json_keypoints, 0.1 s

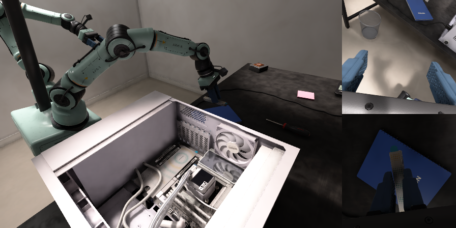R 389 -595 131, 17 -31 -94, -98 -10 -15, 17. L 251 45 314, 35 -74 -57, -86 -50 12, 94. Camera -254 -956 570, 57 58 -58, 68 -73 -8
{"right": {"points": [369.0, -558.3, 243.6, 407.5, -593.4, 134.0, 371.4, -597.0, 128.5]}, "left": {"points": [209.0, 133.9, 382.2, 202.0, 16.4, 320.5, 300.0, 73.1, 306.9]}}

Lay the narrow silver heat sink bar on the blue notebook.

{"right": {"points": [378.9, -556.3, 191.2, 414.4, -588.5, 80.8, 395.0, -592.7, 77.6]}, "left": {"points": [208.9, 134.0, 382.2, 202.0, 16.5, 320.6, 299.9, 73.1, 306.9]}}
